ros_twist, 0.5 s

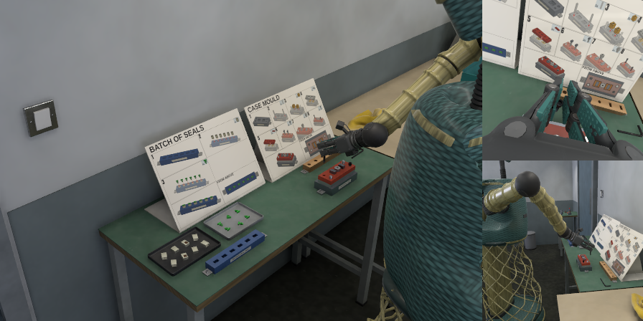R 728 -93 137, 79 29 -55, 35 -94 0, 11. Base. Camera -655 904 1058, 78 -37 -50, -43 -90 0

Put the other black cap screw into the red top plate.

twist: {linear: {x: -0.093, y: 0.060, z: -0.018}, angular: {x: 0.01, y: 0.02, z: 0.00}}
gripper: {position: 0.000}
cmd_vel: {linear: {x: 0.000, y: 0.000}, angular: {z: 0.000}}
